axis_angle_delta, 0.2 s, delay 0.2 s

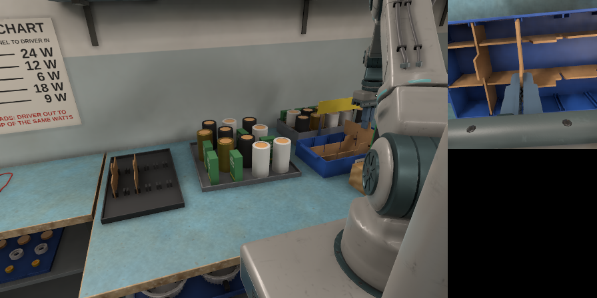R 529 -371 128, -6 0 -100, -3 100 0, 2. Base. Camera -161 333 486, 86 -24 -45, -28 -96 -3

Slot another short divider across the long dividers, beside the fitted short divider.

position: 0.0 0.0 -0.9; rotation: -0.51 -0.86 0.09 0.1; gripper: 0.0
base: 0.0 0.0 0.0
